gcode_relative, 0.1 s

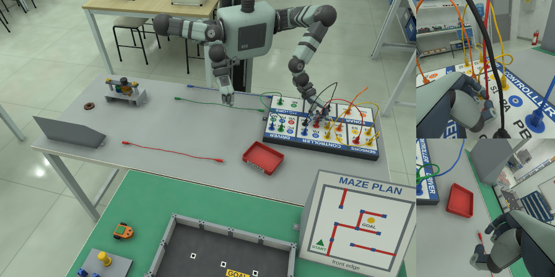R 504 -241 183, 0 0 -100, 100 1 0, 14, tips 14 21 90, 14 58 91, 5 37 62, -8 34 55. L 612 129 63, 59 -33 -73, -52 -85 -3, 0, tips 15 -31 89, 16 -47 90, 5 -37 59, -8 -34 52. Base. Camera 1362 -510 925, -67 14 -73, 25 97 -5

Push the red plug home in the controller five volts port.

T1 G91 G1 X0.0 Y0.0 Z0.0 A0.0 B0.0 C0.0 S14.3
T2 G91 G1 X-0.8 Y-0.1 Z-3.1 A-0.5 B0.0 C-0.5 S0.0
T2 M100 (thumb) 0.1 1.0 0.9
T2 M100 (index) 0.0 -1.0 1.0
